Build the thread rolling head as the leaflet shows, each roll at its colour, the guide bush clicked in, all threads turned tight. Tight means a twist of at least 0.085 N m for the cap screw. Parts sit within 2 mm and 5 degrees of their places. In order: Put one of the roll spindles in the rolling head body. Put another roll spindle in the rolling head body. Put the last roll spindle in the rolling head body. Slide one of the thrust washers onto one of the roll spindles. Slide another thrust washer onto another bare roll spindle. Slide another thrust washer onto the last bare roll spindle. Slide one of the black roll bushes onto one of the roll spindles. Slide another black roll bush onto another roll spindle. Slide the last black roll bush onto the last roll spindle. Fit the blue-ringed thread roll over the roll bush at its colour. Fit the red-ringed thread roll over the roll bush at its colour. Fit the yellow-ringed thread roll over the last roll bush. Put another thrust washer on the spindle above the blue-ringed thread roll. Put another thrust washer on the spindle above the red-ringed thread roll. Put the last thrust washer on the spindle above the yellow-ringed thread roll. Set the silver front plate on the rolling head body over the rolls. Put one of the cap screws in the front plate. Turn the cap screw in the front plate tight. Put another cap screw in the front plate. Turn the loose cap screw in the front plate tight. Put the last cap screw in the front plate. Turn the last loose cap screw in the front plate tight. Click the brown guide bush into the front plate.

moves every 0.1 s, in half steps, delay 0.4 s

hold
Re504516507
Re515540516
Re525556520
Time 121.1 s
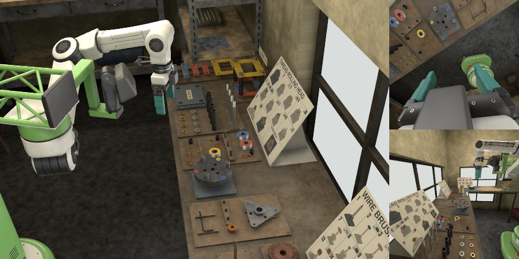C536 R466705567500600500474500403094e389666589

Re531562520
Re534562517
Re532556513
hold
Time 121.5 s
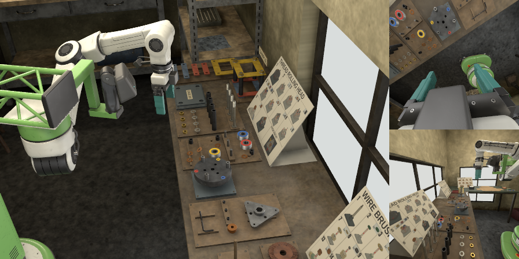C536 R466705567500600500474500403094e390670590

hold
hold
R500494500
R500482500e503488500
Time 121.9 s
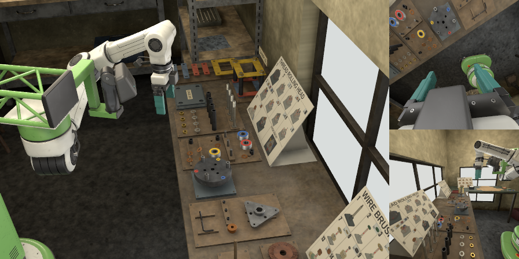C536 R466705567500600500474500403094e396682594

R499466499e503472500
R499454499e503458500
R500448500e501452499
R500452500e501456499
R500460500e500462500
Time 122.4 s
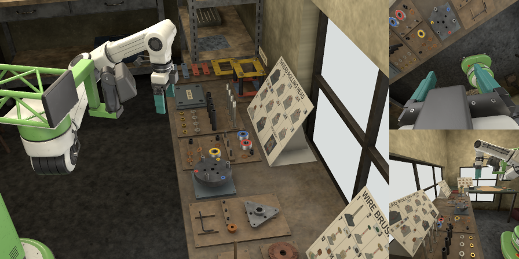C536 R466704567500600500474500403094e398682594

R500468500e499466501
R500480500e497474503
hold
hold
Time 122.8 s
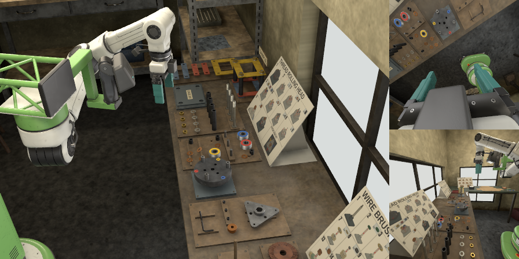C536 R466694567500600500474500403094e398673594

hold
hold
hold
hold
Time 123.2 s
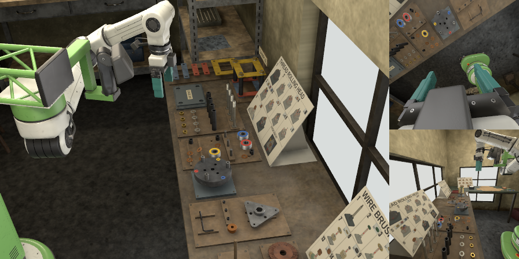C536 R466690567500600500474500403094e398668594

B500505501
B500514503
B500524505
B500532506
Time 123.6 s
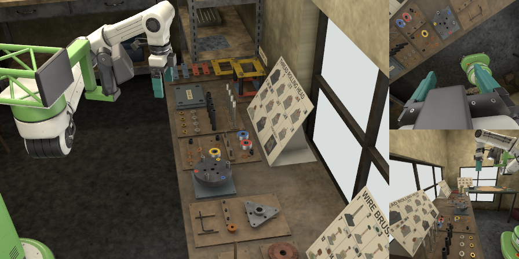C536 R466689567500600500474500403094e398668594

B500538508
B500542509
B499546510
B499548510
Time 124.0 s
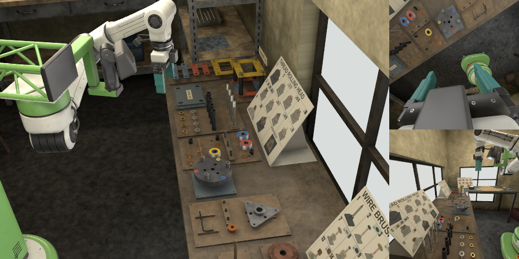C536 R467689575500600500475500403094e398668600

B500548510
B500545509
B500541508
B500535507
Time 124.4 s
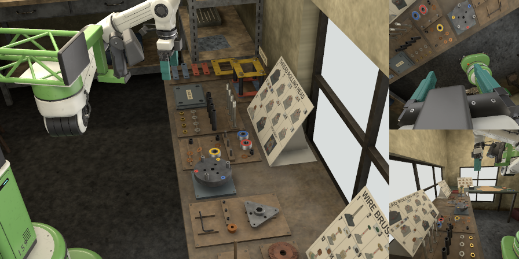C536 R471689598500600500478500402094e401668620

B500527506
B500519504
B500510502
hold
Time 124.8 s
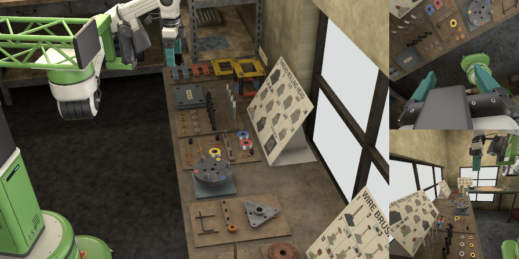C536 R473689621500600500481500402094e403668642

hold
hold
R500502500500500500460
R500514500500500500460e490494499
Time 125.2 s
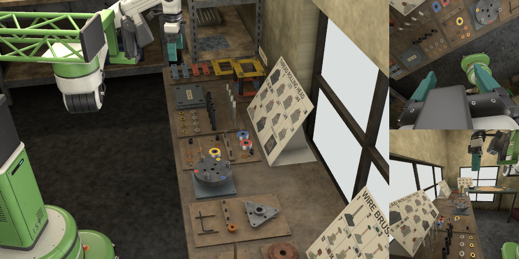C536 R474690630500600500482500402094e404668652

R501534499500500500460e479490498
R503562497e470482496
R509586494500500500460e472486497
R514600492500500500460e489510503
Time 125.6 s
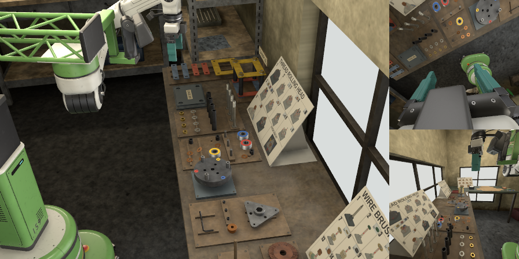C536 R474690629500600500482500402094e404668652

R521604487499500499460e510534507
R531604480499500499464e527550510
R538598476e544550507
R547594471e555548505
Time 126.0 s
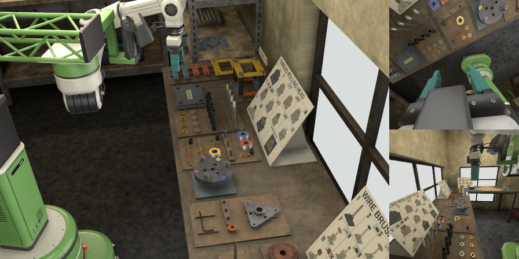C536 R475704629499600500482500402063e399665651

R554590466e565550501
R561582462e574582498
R500500500500500500500e500500500
hold
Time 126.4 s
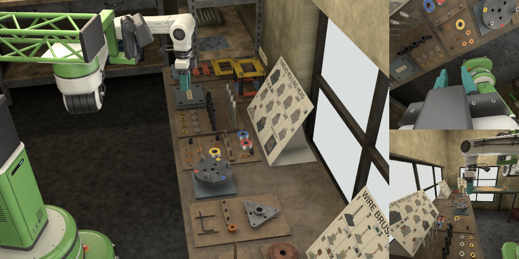C536 R482726624500600499482499402030e404674653

hold
hold
hold
hold
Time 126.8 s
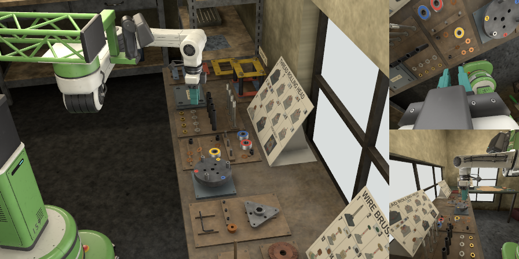C536 R488734622500600500482500402022e414683653

Re501518501
Re506548503
Re513566502
Re513572499
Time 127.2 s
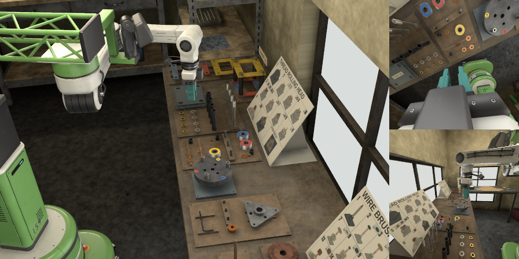C536 R487733622500600499482499402022e410679653

Re517574494
Re516568493
Re520566489
Re521558487
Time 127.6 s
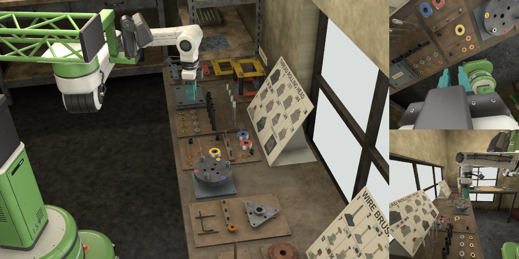C536 R487733622500600499482499402022e411687653

hold
hold
R501500499
R509512494e501494501
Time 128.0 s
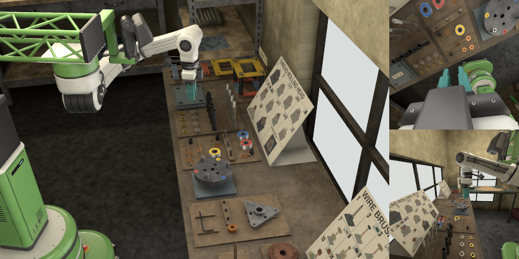C536 R487733622500600499482499402022e415702652

R517526489e507484501
R534546478e518470502
R551560469e537466497
R565566461e557484489
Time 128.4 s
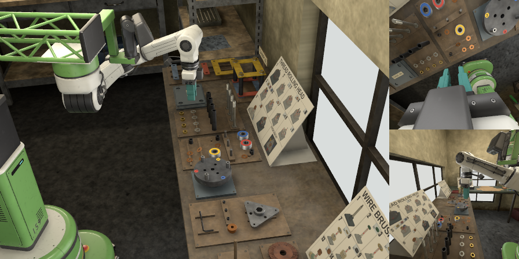C536 R487733621500600499482499402022e416706651

R572564457e569514479
R577562453501500499500e578526471
R577562453e577530467
R577562453e575528462
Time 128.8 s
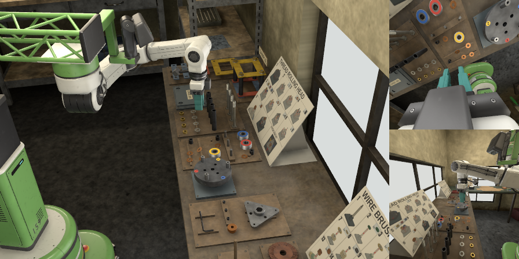C536 R495744616499600500482499402022e420701651

R574566455e570530460
R561570462e555532462
R545572472e537534469
R526558483
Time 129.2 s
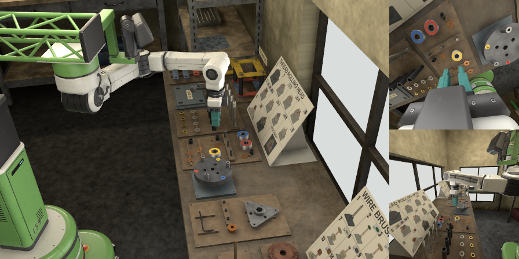C536 R511757607499600500482500402022e436704645

R510538493
R501518499
hold
hold
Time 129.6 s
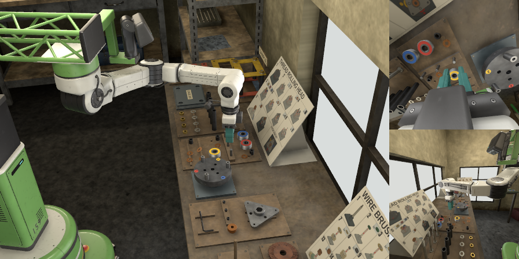C536 R523771600499600500482500402022e448711637

hold
hold
hold
hold
R499518504
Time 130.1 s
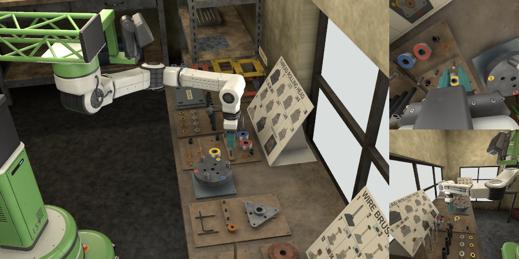C536 R523775599500600500482500402022e449714636

R499536504
R497548503
R499544501
R500534500
R500520500
R499510499
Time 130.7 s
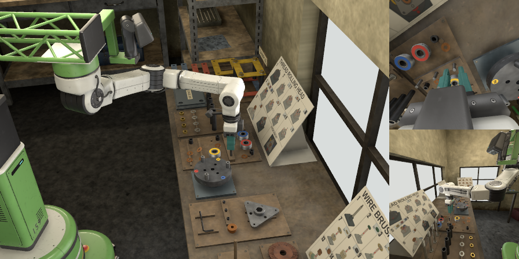C536 R523780600500600500482500402022e449716635

hold
R500500500
R500498500500500500478
hold
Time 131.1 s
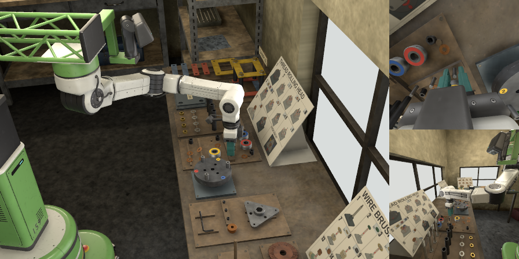C536 R523786600500600500482500402022e448720634

hold
hold
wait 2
R499498501
R499486501
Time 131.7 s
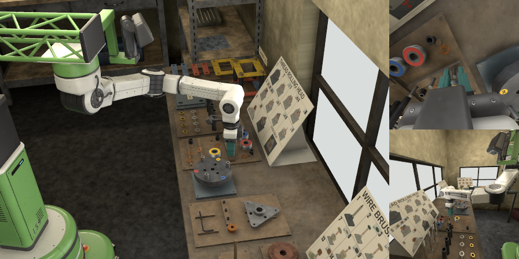C536 R523787600500600500482500402016e448720634

R500470500e501480507
R499448496e504470510
R496436487e504468510
R486436460e507474504
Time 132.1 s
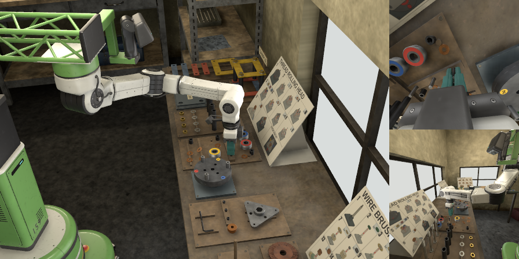C536 R523786600500600500482500402009e448720634

R475446432e513480499
R467460412e518492490
R465470405e524498485
R464478401e530500479
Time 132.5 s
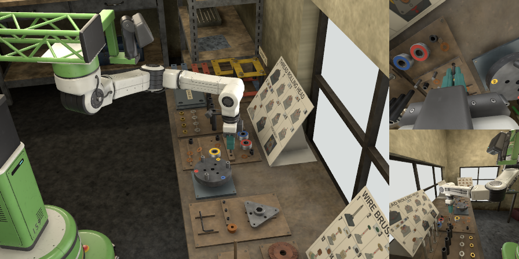C536 R523777599500600500482500402009e449715636

R463484402e531506475
R464492406e533510471
R470498418e531512469
R478508440e523510478
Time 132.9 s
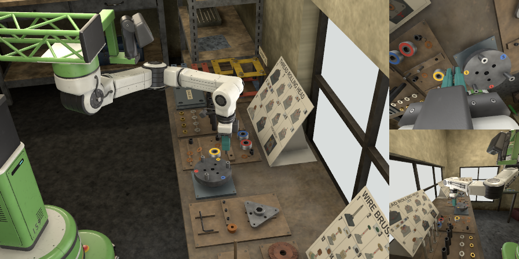C536 R516768582500600500482500402009e452712634

R488510465
R494508486
hold
R500500500
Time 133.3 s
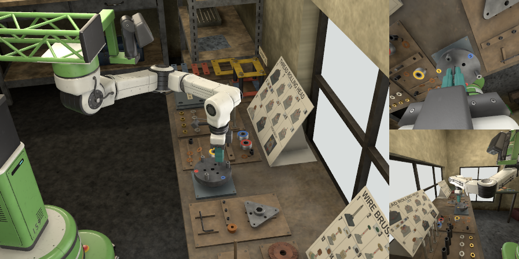C536 R509766563500600500482500402009e459714628

hold
hold
hold
hold
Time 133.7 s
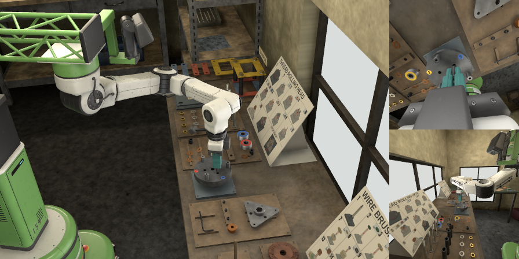C536 R508768559500600500482500402009e461715626

R500502500
R500506500
R500510500
R500510500
R500512500
R499512499
R500512500
R500510500
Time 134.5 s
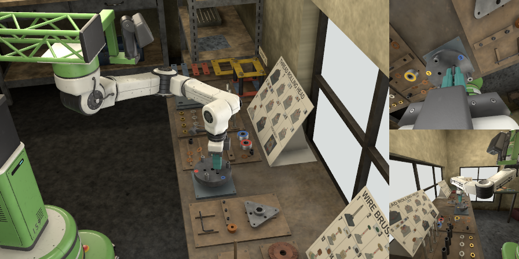C536 R508769559500600500482500402009e461716626

R500510500
R500512500
R500508500
hold
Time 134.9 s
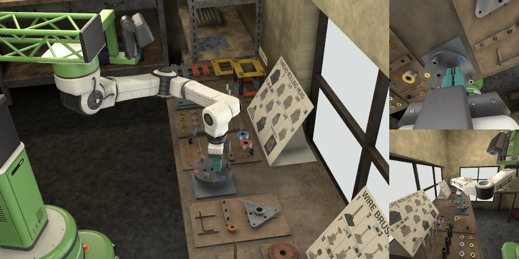C536 R508772559500600500482500402009e460717626

hold
R500500500
hold
hold
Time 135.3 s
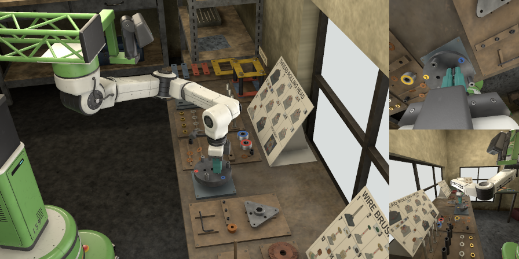C536 R508774559500600500482500402009e460718626

hold
R500500500500500500510
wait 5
R500498500
R500486500
R500472500
R500456506
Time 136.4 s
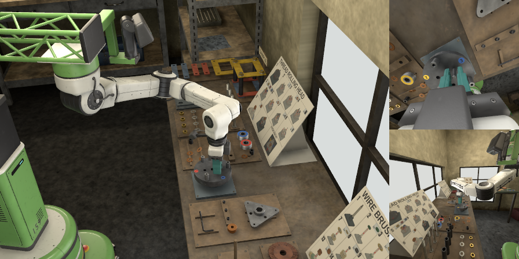C536 R508774559500600500482500402019e460718626

R503450514
R510464544
R518488578500500500504e466484534
R522508599e453490541
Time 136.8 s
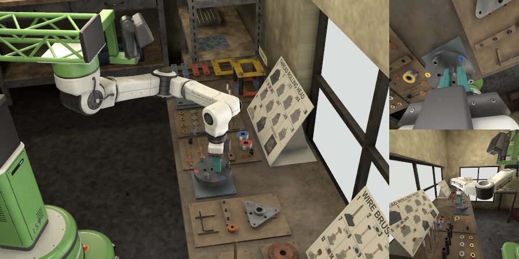C536 R508770559500600500482500402019e460717626

R525518605e452492539
R525524608
R525528608
R525532605
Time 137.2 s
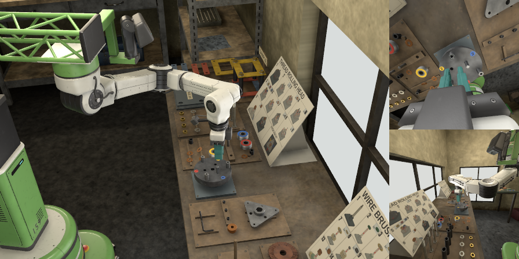C536 R510764570500600500482500402019e457713630

R525534602
R522534599e476502513
R521534589e483500508
R515526567501500499500
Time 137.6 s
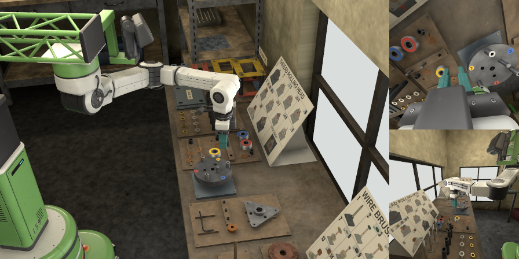C536 R516770592500600500482500402023e448713637

R508520540
R504510518
hold
R500500500
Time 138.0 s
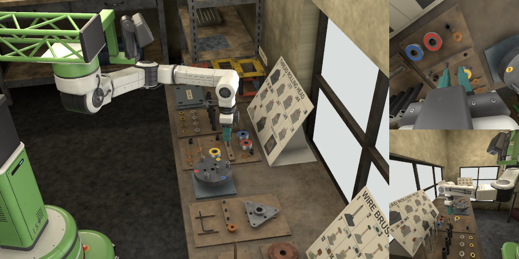C536 R520777612500600500482500402023e443714640

hold
hold
hold
R500498500
hold
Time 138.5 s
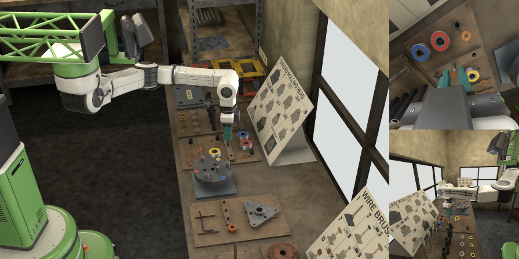C536 R521779616500600500482500402023e442715640

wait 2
R500512500
R500526500
R500534500
R500530500
R500524500
R500514500
R500506500
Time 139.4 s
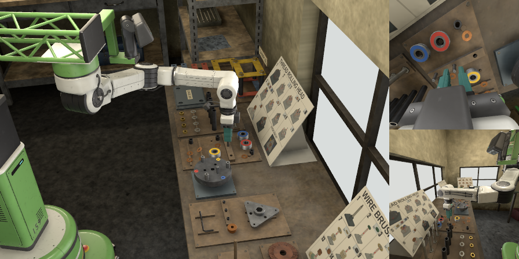C536 R521782616500600500482500402023e442717639

hold
hold
R499498499500500500478
hold
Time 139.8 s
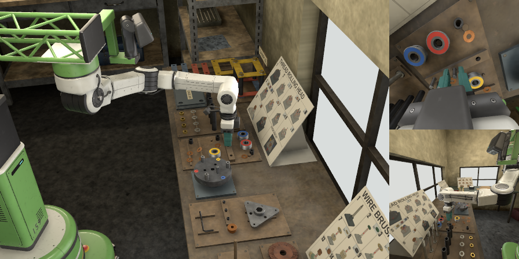C536 R521787616500600500482500402023e442719638

hold
hold
R500500500
hold
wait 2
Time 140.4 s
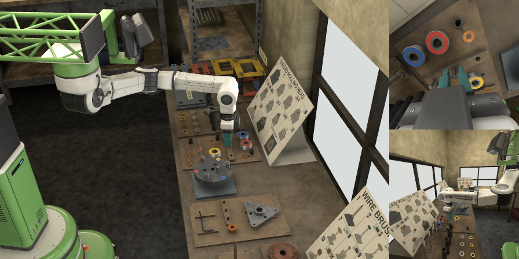C536 R521787616500600500482500402023e442719638

R500498500
R500486500
R500468500
R497442494e500468511
R493426484e500460514
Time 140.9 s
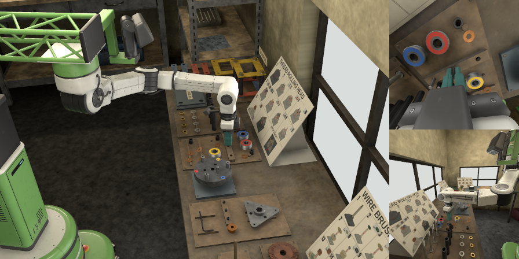C536 R521787616500600500482500402009e442719638

R479428459e496468513
R465444430e494482508
R458462412e500492503
R454476405e507502496
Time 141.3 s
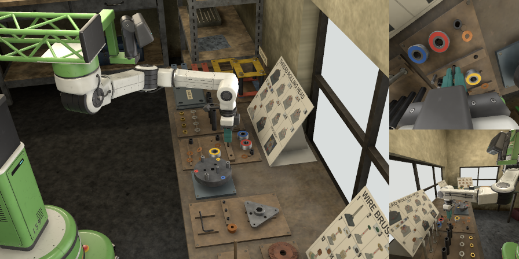C536 R521781615500600500482500402009e442716639

R453486401e511508492
R453490401e516514487
R453498401e523514483
R454502402e528518478
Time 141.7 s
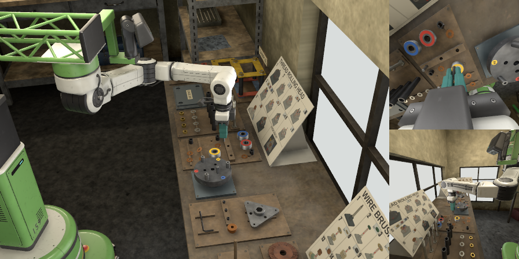C536 R515768603501600501482501402009e442711641

R457504408e531518475
R461506418e531518475
R471508439e524514479
R482508462e514512486
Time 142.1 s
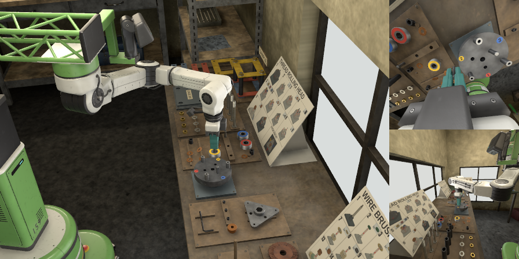C536 R505766582500600501482501402009e445713639

R492504483e506506494
hold
hold
hold
